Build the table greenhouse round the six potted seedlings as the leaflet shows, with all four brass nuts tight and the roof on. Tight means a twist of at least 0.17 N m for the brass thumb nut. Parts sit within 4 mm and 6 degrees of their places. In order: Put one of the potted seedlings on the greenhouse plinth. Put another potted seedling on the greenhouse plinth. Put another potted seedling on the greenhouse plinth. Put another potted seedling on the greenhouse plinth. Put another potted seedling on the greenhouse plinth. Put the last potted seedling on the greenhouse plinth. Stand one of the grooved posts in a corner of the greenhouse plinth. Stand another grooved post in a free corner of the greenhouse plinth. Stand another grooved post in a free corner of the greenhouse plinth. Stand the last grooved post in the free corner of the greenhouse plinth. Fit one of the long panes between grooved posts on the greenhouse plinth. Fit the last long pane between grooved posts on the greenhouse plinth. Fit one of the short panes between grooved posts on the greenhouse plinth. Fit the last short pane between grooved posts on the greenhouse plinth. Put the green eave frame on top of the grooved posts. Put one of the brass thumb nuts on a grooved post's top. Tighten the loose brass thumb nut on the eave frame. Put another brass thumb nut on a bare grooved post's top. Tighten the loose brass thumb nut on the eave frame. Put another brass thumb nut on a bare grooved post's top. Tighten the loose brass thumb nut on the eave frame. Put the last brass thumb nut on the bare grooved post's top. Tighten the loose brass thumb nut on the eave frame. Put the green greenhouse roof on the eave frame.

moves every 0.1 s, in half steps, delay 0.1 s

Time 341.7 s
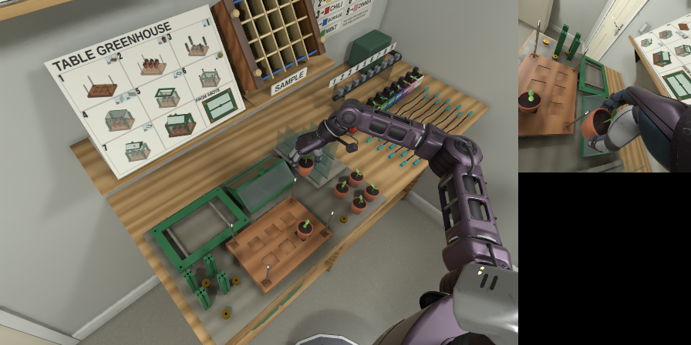C553 R537678394500600500401500488043t513509604i520565605m505565605r492535547l482535542e617639367

R429482408500512500500
R428494406500514500500e460476504
R428502406498514501500
R428512406498512501500
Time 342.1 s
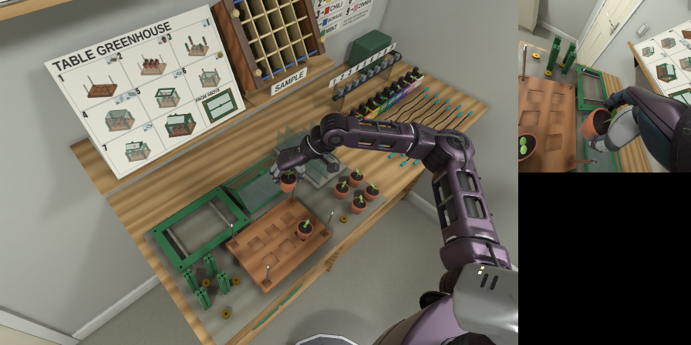C553 R521674374501600500400501497043t513509604i520565605m505565605r492535547l482535542e610635368

R431530411500512500500
R437548417500512500500
R445568428499510503500
R458586441499508503500
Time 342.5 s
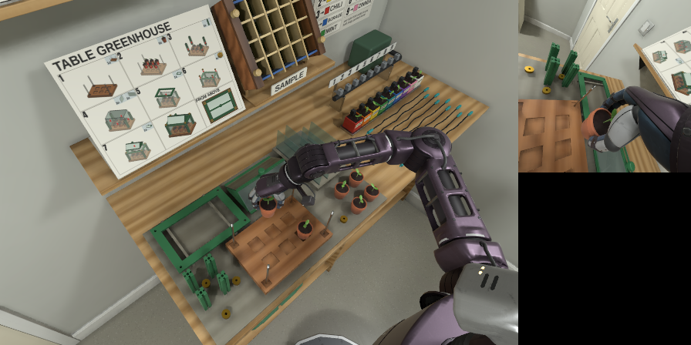C553 R507681357501600500400501506043t513509604i520565605m505565605r492535547l482535542e597634368

R472600461e458548498
R484608475500504500500e471554495
R492594488
R498576494
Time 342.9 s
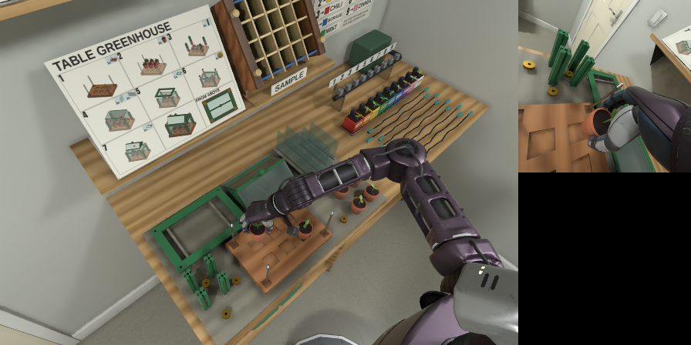C553 R502702350500600499400500509043t513509604i520565605m505565605r492535547l482535542e588643368

R501550497
R501528497
hold
R499502498
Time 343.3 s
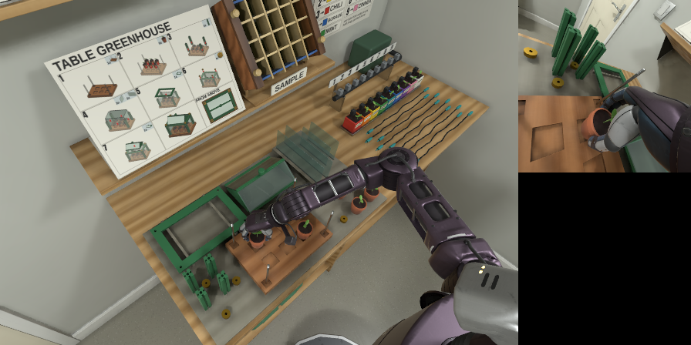C553 R502711350500600499400500509043t513509604i520565605m505565605r492535547l482535542e587650367

hold
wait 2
R500500496
R497504495503498501500
R495508496
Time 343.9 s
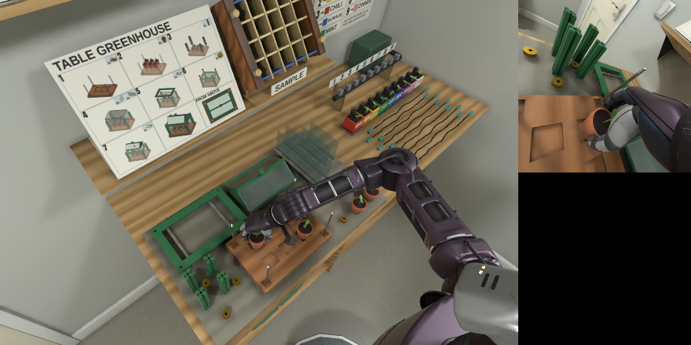C553 R501711350500600500400500509043t513509604i520565605m505565605r492535547l482535542e587650367

R496510498
R499510498
R501510497
R501508497
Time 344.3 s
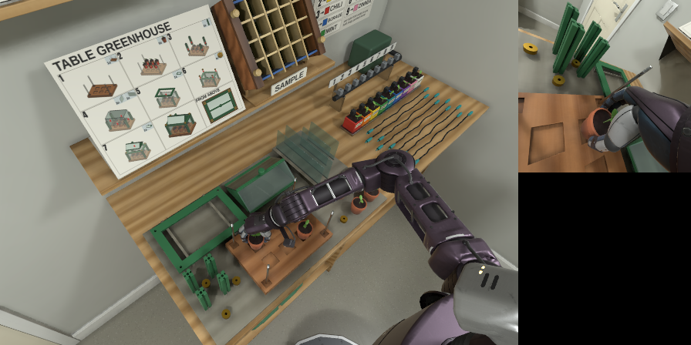C553 R501714350500600501400500508043t513509604i520565605m505565605r492535547l482535542e586652367

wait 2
Rt500510499i500496499m500496499r500501500
R501496497t500503500i500499500m500499500r500501500
Rt500499500i500501500m500501500r500499500
Rt500496500i500503500m500503500r500499500
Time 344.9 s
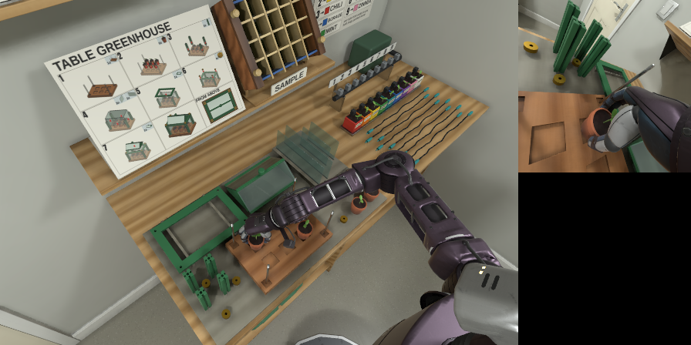C553 R501714350500600501400500508043t512509604i520565605m505565605r492536547l482535542e586652367

Rt500495500i500505500m500505500
hold
Rt500499500i500504500m500504500r500500502l500499501
R499486498t500495500i500509500m500509500r500499505l500498504
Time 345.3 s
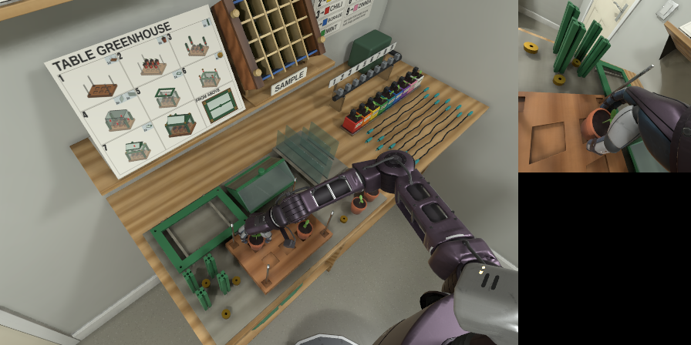C553 R501714350500600501400500508053t512504604i520570605m505570605r492535547l482535542e586652367

R499460498i500509500r500499504l500499503
R504430500l500500504
R512408504r500500502l501499503e517438508
R533414519r499500504l501499503
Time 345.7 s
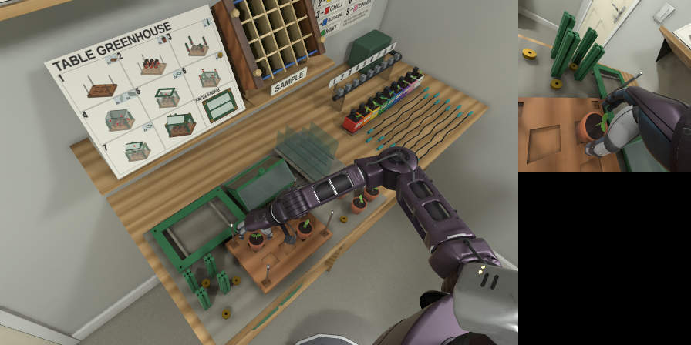C553 R501707350500600501400500508066t512500604i520579605m505578605r492534551l482534546e587648367

R565442542r500500502l500500501
R589470557r500500502l500500502
R598486563r500500501
R599492565e603496491
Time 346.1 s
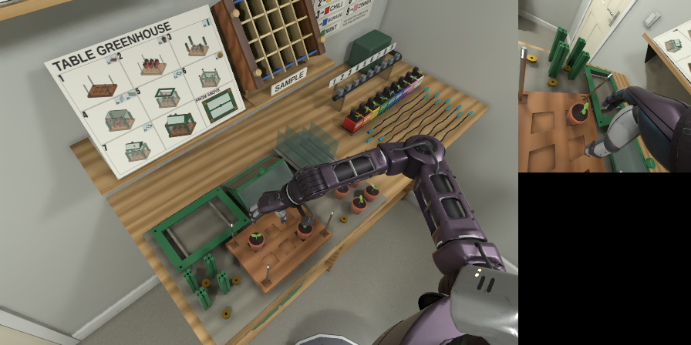C553 R512694358499600501400499509067t512499604i520579605m505579605r492534554l482533549e601640369

R596496565e601494483
R596498565
R596500565
R597498566
